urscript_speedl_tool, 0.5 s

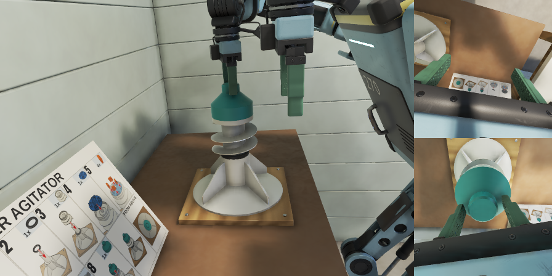R 46 174 821, 0 100 0, 12 0 -99, 66. L 122 127 485, 0 100 0, -14 0 -99, 110. Base. Camera 507, -3 36 93, 100 9 0

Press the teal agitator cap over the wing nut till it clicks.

speedl(in_tool([0.010, -0.008, -0.066, 0.00, 0.00, 0.00]), a=5) # right
rq_move(102) # right
speedl(in_tool([0.000, 0.000, 0.000, 0.00, 0.00, 0.00]), a=5) # left
rq_move(0) # left
set_base([0.000, 0.000, 0.000])
